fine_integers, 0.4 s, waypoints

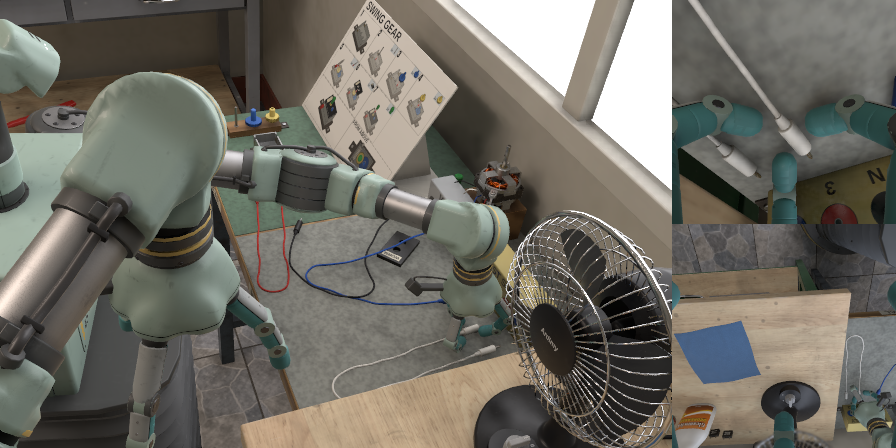R 259 -302 396, -1 0 -100, 34 94 0, 142, tips 0 -82 147, 71 41 147, -71 41 147. L 675 56 3, 15 2 -99, -31 95 -3, 32, tips 0 24 133, 21 -12 133, -21 -12 133. Camera 314 -678 881, 13 75 -65, 99 -11 7
25852,-30182,39604,-5448,-30857,-20,14210,0,-8184,14667,7071,4081,14674,-7071,4081,14674,67469,5644,342,-4756,29510,-27,3246,0,2399,13263,2103,-1202,13260,-2136,-1195,13267

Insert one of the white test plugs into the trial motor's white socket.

25843,-30193,39599,-5447,-30859,-14,14210,0,-8180,14669,7068,4079,14675,-7068,4079,14675,67452,5644,107,-4751,29508,-25,2267,0,1799,13263,1667,-992,13313,-1636,-995,13267
